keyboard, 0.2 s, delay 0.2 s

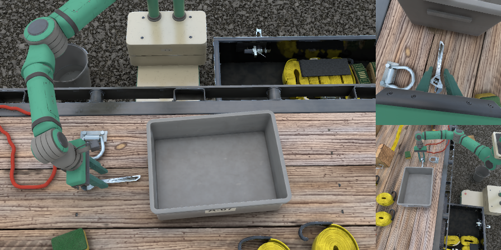R -278 1211 454, 31 95 4, 12 0 -99, 36. Camera 1675, -1 88 47, 100 1 0

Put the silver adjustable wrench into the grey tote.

> d2 f4
